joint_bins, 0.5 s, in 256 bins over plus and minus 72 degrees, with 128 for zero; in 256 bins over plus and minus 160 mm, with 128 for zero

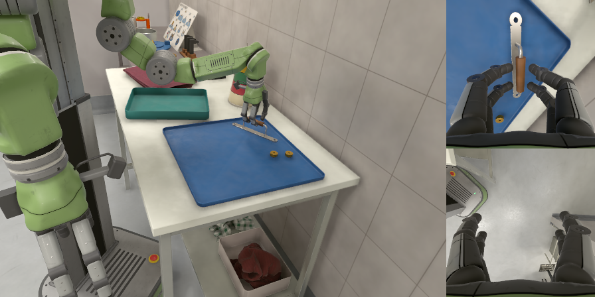R joints 40 -16 90 48 122 153 120, 426 -457 229, 14 1 -99, 74 -66 10, 126, tips 18 -74 147, 18 74 147, -18 74 147, -18 -74 147. L joints 21 -15 55 66 128 122 7, 470 391 67, 7 21 -98, 30 93 22, 25, tips 18 20 146, 18 -21 146, -18 -21 146, -18 20 146. Torso joints 792. Base. Camera 688 -668 602, -26 80 -53, 94 34 6

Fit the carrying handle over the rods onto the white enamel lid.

128 128 128 128 128 128 128 255 128 128 128 128 128 128 128 128 128 128 128 128 128 129 126 127 129 126 129 39 128 123 128 128 132 128 128 132 128 128 124 128 128 128 128 128
